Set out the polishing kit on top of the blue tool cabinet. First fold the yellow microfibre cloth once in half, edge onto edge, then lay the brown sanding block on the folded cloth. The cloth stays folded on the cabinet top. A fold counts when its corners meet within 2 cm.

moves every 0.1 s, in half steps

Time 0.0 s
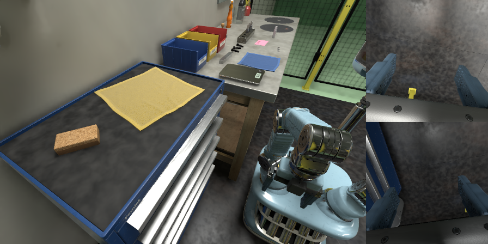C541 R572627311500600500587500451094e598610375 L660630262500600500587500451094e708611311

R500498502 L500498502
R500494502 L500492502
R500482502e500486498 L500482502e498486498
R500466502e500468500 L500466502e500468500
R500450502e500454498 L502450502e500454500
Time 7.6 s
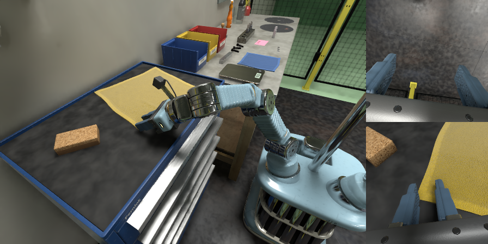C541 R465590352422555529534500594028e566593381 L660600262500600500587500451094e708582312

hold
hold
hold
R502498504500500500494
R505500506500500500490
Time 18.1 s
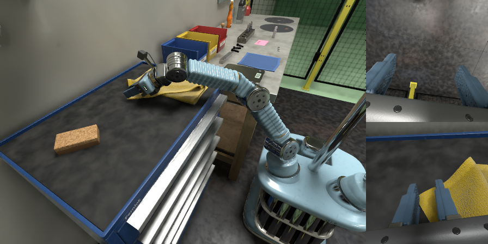C541 R445589396416551520524500597028e566592394 L660600262500600500587500451094e708582311

R502516502
R502512502500500500494
R502508502
R502506502500500498494
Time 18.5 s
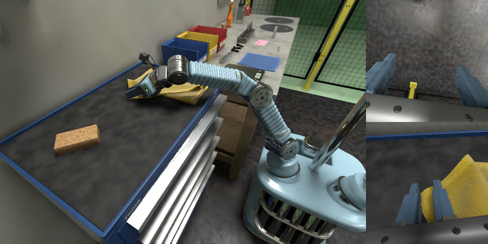C541 R445590397415549520523500597022e568591395 L660600262500600500587500451094e708582311

R500506504500500496500
R501506506500500496495
hold
R503506506500500498494
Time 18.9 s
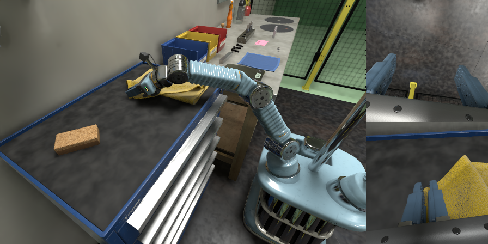C541 R445590397416550520523500597011e568591395 L660600262500600500587500451094e708582311

R503506508500500498494
hold
hold
R500504504
hold
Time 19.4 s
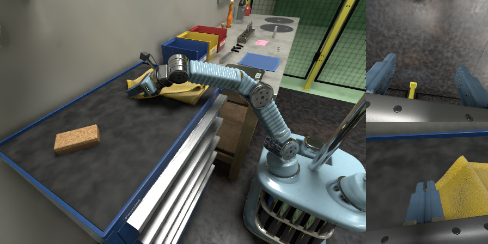C541 R445590398416550520523500597004e568591396 L660600262500600500587500451094e708582311

hold
hold
R511486505500502496500
R521472508497506494500
R531454509498508498500
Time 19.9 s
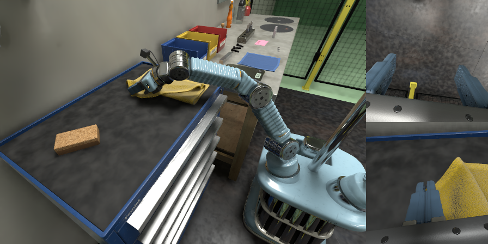C541 R447587399417552522525500597004e568591396 L660600262500600500587500451094e708582311

R537442510500510504500
R540430518503512510500
R538424530506514513500
R529424543506516515500
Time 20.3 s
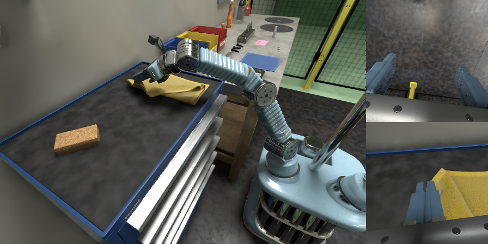C541 R454575403416546529533500595004e571589396 L660600262500600500587500451094e708582311

R520430556508516517500
R514438567508516517500
R512446573508514517500
R509462580506514513500
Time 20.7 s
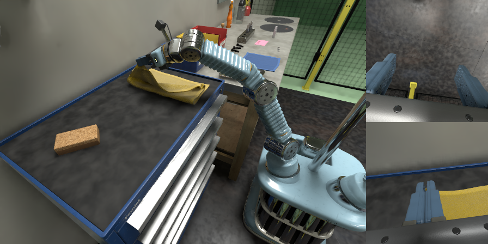C541 R456565415415535539542499591004e572588397 L660600262500600500587500451094e708582311

R505480584503514510500
R501500582502514504500
R500516576500514500500
R499522564498512498500
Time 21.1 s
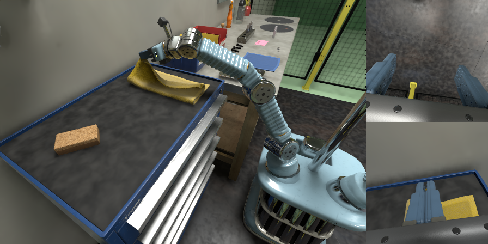C541 R456566430418533547549500587004e572589400 L660600262500600500587500451094e708582311

R500522552498510496500
R502512532
hold
R504498504
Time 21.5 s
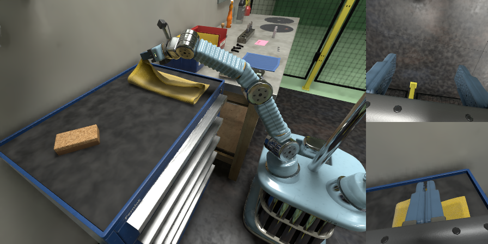C541 R456568435420535549552500585004e571590401 L660600262500600500587500451094e708582311

hold
hold
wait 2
R502504514498502500500
R501514530498504498500
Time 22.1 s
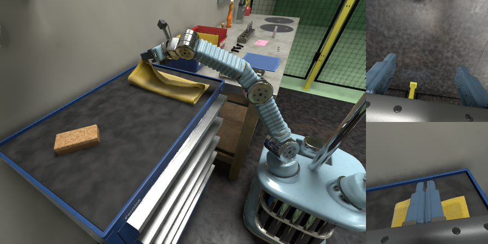C541 R456569437420535549553500585004e571590401 L660600262500600500587500451094e708582311

R503524546496504496500
R504530552495504494500
R504534554495506492500
R504540550495506491500
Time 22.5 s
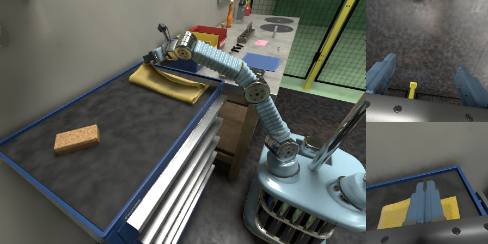C541 R456576446424540551555500583004e570590403 L660600262500600500587500451094e708582311

R503538544493504491500
R504534538493504491500
R504520522
R503508510
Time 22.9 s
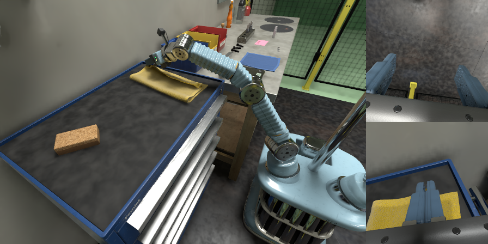C541 R456582452427545551557500582004e568592405 L660600262500600500587500451094e708582311

hold
hold
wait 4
R509496511
R513496523
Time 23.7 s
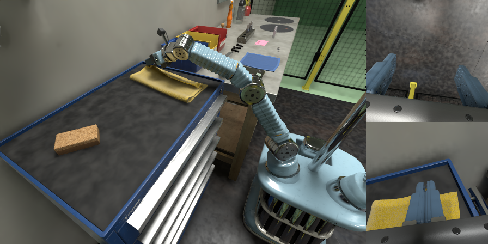C541 R456582452427545551557500582004e568592405 L660600262500600500587500451094e708582311

R518494532500502498500
R515496530
R510496519500500498500
R507496509
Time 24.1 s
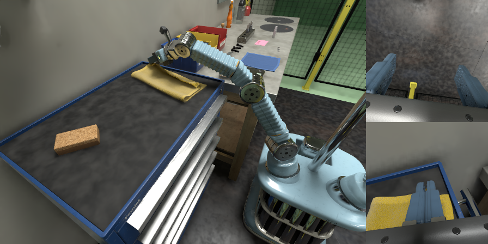C541 R458582457427546551557500582004e569592407 L660600262500600500587500451094e708582311

hold
hold
hold
hold
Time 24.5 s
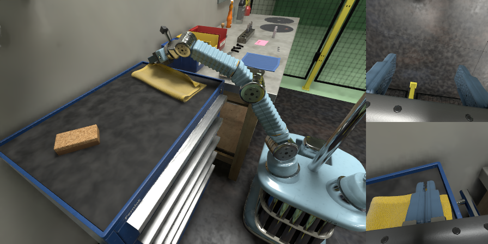C541 R459582458427546551557500582004e569592407 L660600262500600500587500451094e708582311

hold
hold
hold
hold
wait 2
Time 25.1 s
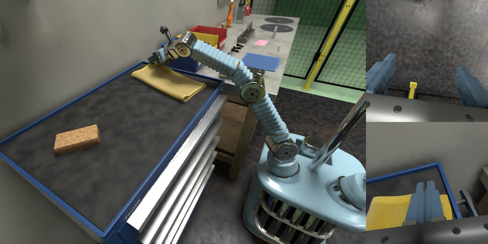C541 R459582458427546551557500582004e569592407 L660600262500600500587500451094e708582311

R502496502500500500524
hold
hold
hold
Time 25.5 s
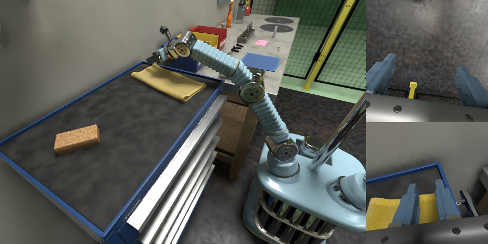C541 R459582458427546551557499582028e569592407 L660600262500600500587500451094e708582311

R505498506
R508502515498500502500
R511506525
R513508529
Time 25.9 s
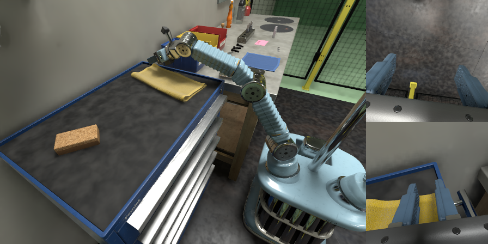C541 R459583461427546551557501582028e570591408 L660600262500600500587500451094e708582311

R515510528500500500490
R517514526
R514516521500500500494
R510514513
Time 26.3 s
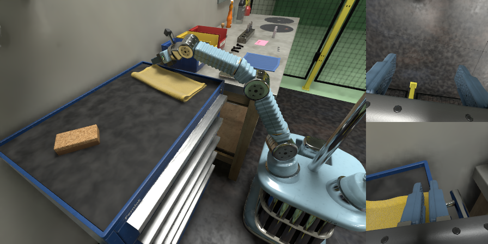C541 R462587465427546551557500582013e573589408 L660600262500600500587500451094e708582311

R507508507
R504504504
R504494502
R502486502
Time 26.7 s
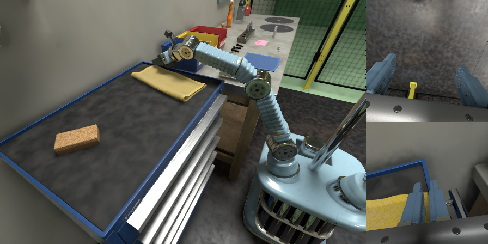C541 R462587466427546551557500582013e574589408 L660600262500600500587500451094e708582311

R506470497
R511450491
R523442469
R536448442
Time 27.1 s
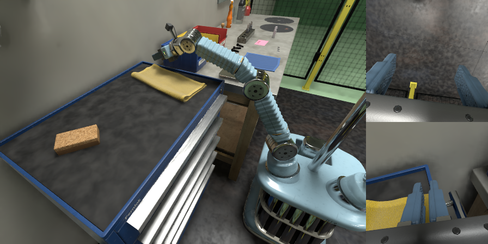C541 R464580462427546551557500582013e573590408 L660600262500600500587500451094e708582311

R551462418
R562474407498502498500
R570484408495502494500
R574494409495504492500
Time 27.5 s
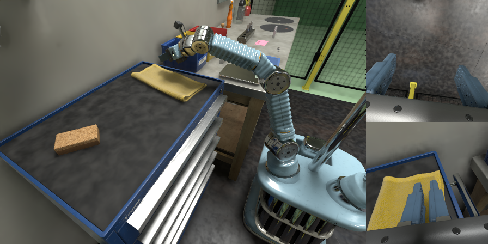C541 R476575445428548551558501581013e587583407 L660600262500600500587500451094e708582311

R579500411495504492500
R581502410493506493500
R583502412493506491500e558488498
R583502410493506491500e550490494
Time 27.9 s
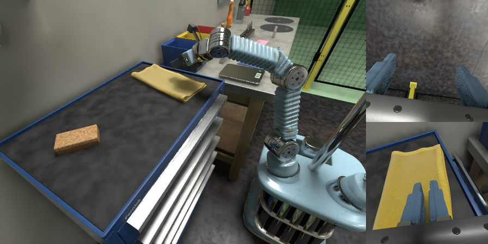C541 R491576428432553552561500579013e601579408 L660600262500600500587500451094e708582311

R581504412493506491500e544492493
R581504412493504491500
R579504415493504491500
R573504419493504491500
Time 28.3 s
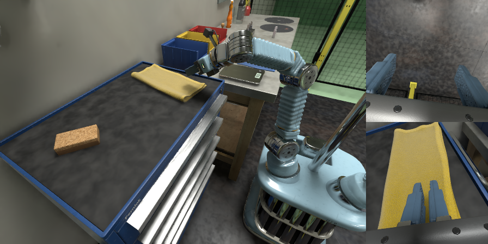C541 R505577412436557551563501578013e609578407 L660600262500600500587500451094e708582311

R565504430493504491500
R554504442495504492500
R538504458495504494500
R520502478
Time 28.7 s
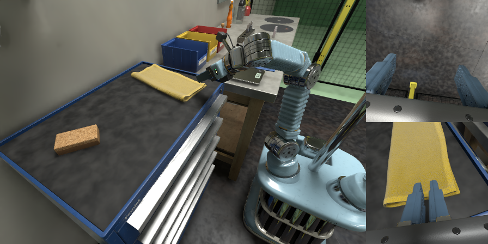C541 R514578401440561551565500576013e612578406 L660600262500600500587500451094e708582311

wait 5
R500498502
hold
hold
hold
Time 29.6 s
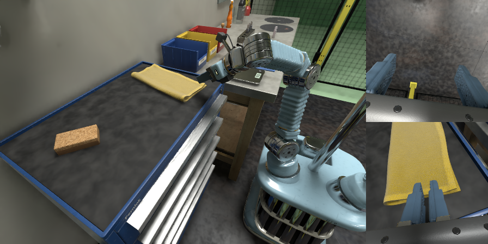C541 R514578401440562551565500576013e612578406 L660600262500600500587500451094e708582311

hold
R490500499498496500500
R461504490496486500500
R419508475490472499500
R376514455488460501500
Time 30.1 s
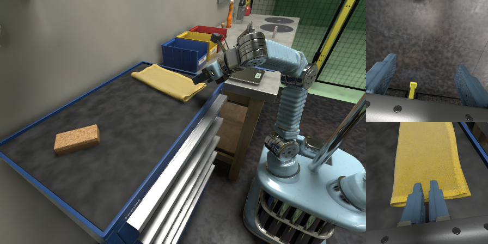C541 R507579399436563544559502581013e608578406 L660600262500600500587500451094e708582311

R342514433487450506500
R319512408489442513500
R314504384494440523500
R324492363502440532500e385538446
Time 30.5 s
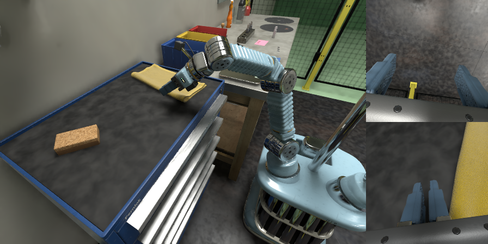C541 R476582383423561516528511595013e587582402 L660600262500600500587500451094e708582311

R346478344506444540500e399540429
R379462334513450545500e420538416
R412454345515458545500e441534420
R445454367515466541500e460528432
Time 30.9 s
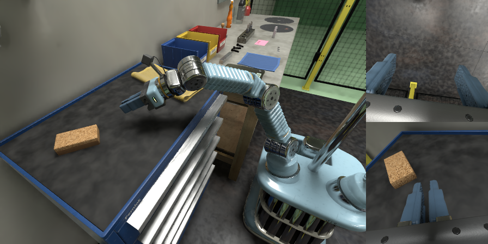C541 R450577354409540492494506600013e570590387 L660600262500600500587500451094e708582312

R471460403510476531500e476520450
R488472443506486519500e489512471
hold
hold
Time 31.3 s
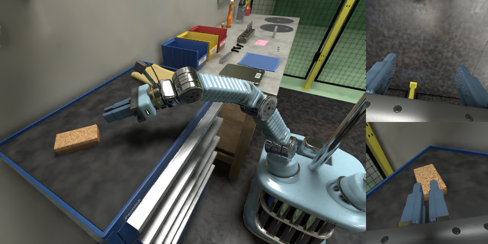C541 R446573341406528483482499598013e567592380 L660600262500600500587500451094e708582312

hold
hold
hold
R504496502
R504494502
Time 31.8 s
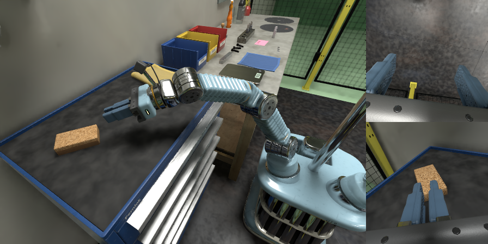C541 R446573341406528483482500598013e567592381 L660600262500600500587500451094e708582312

hold
hold
hold
R494508501498500502540
R482522500498498502540
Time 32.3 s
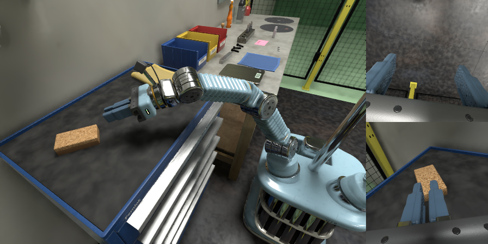C541 R446573341405527483482500598017e567592381 L660600262500600500587500451094e708582312

R472536501498498502540
R468538500498496504540
R468538500498498504540
R470534499498498504534
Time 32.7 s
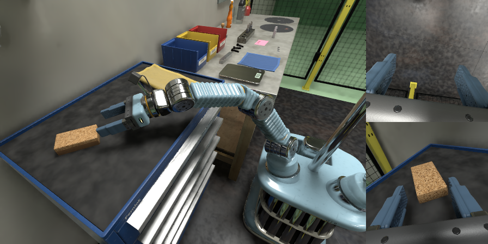C541 R440580341405525481480501598074e565594381 L660600262500600500587500451094e708582312

R473528497500498502500
R475518497
R475510497
R475506495
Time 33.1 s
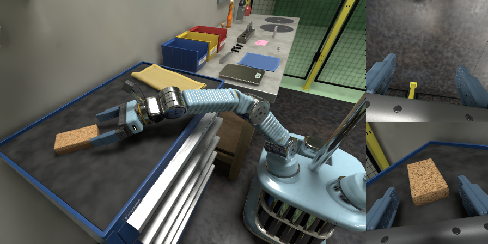C541 R434585340405525480479500598094e560597380 L660600262500600500587500451094e708582312

R477504494
R479504496
R488502497
hold
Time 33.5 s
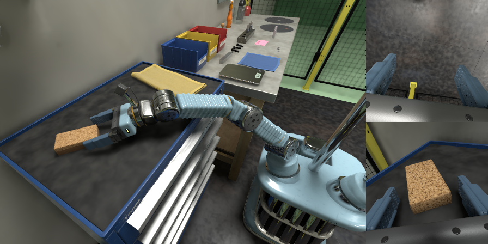C541 R430587339405525480479500598094e555603377 L660600262500600500587500451094e708582312

hold
R504494502500500502460
R502496502500500500460
R502496502500500500460
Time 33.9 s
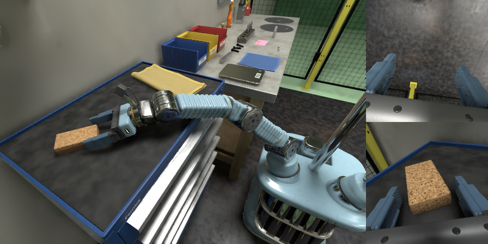C541 R430587339405524480479500598078e555603377 L660600262500600500587500451094e708582312

R502496500500500500469
hold
hold
hold
hold
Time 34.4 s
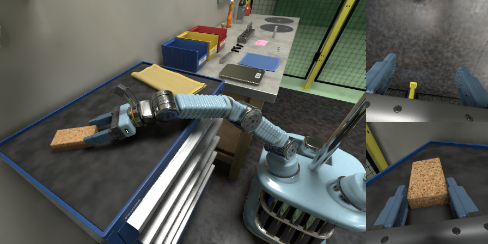C541 R430587339405524480479500598061e555603376 L660600262500600500587500451094e708582312

R517494510500502500500
R532494521500506500500
R550494533500508500500
R556494536500508500500
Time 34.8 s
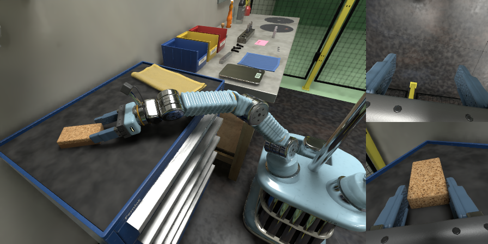C541 R434587342405524483482500598061e562596380 L660600262500600500587500451094e708582312

R561496539500508500500
R563496541500510500500
R561496539500510500500
R554496536500508500500
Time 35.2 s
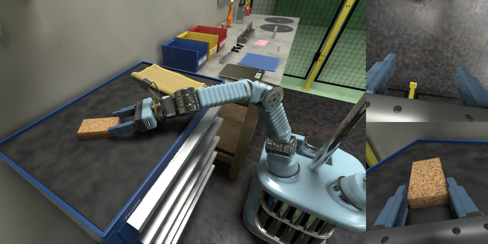C541 R446587350404524488488500599061e574587389 L660600262500600500587500451094e708582312

R546496529500508500500
R539496526
R526496515500504500500
hold
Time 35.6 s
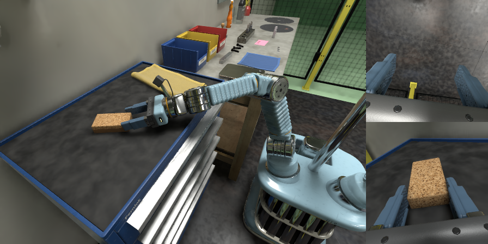C541 R453587355403524492492500600061e580584396 L660600262500600500587500451094e708582312

hold
hold
hold
R502496500500500500519
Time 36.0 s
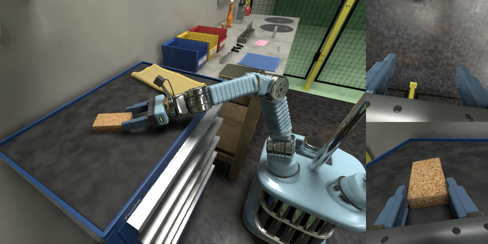C541 R453587354403524492492500600061e580584396 L660600262500600500587500451094e708582312

hold
hold
hold
R494496501500500498500
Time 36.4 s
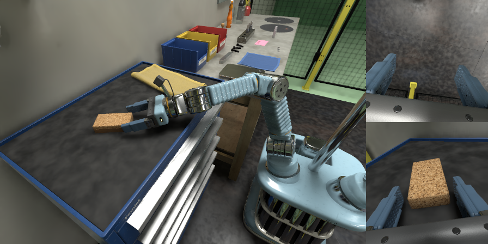C541 R453587354403524492492500600080e580584395 L660600262500600500587500451094e708582312

R478500500499502492500
R462502500500502486500
R451504497502504482500
R451504497502502482500
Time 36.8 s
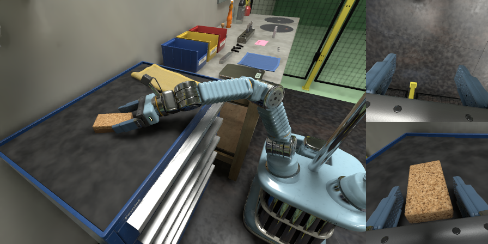C541 R445588354406533494494500600080e574587388 L660600262500600500587500451094e708582312

R457506497502502482500
R470504497500500486500
R486500498
hold
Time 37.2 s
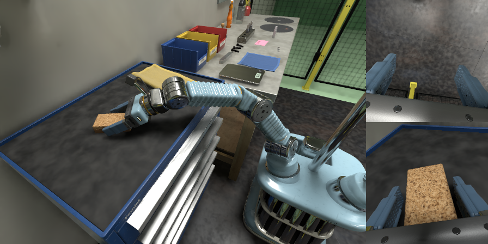C541 R440589353409541494494500600080e564595381 L660600262500600500587500451094e708582312

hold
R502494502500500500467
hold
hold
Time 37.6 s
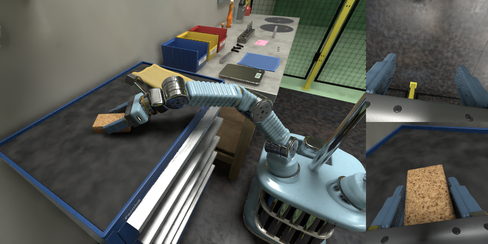C541 R440589353409541494494500600066e563595381 L660600262500600500587500451094e708582312

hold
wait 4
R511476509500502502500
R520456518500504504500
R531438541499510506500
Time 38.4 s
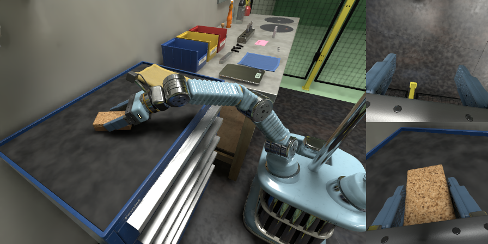C541 R441586355409540496495500600065e564594381 L660600262500600500587500451094e708582312

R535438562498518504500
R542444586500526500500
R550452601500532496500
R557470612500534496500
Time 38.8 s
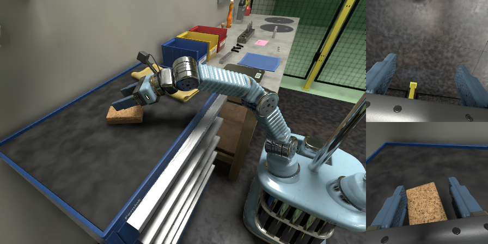C541 R448576369409539509510500600067e569590385 L660600262500600500587500451094e708582312

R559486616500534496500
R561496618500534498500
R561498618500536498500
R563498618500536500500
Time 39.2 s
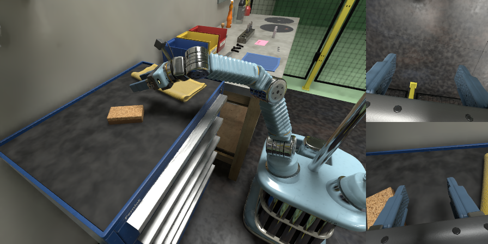C541 R459575391413541528531501595055e579585396 L660600262500600500587500451094e708582312

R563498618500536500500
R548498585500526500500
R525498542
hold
